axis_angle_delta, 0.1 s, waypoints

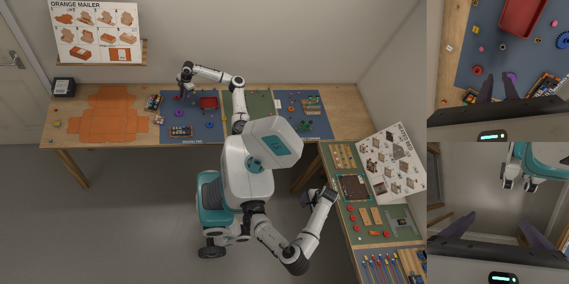R 303 -217 1064, 0 0 -100, 0 100 0, 128. L -244 636 878, -12 -8 -99, 53 -85 1, 27. Base. Camera -298 -581 2394, 13 50 -86, 99 -9 10

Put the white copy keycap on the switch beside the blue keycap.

right position: 0.0 0.0 -0.1
left position: -0.4 4.8 0.0; rotation: -0.01 0.05 -1.00 31.5
base: 0.0 0.0 0.0
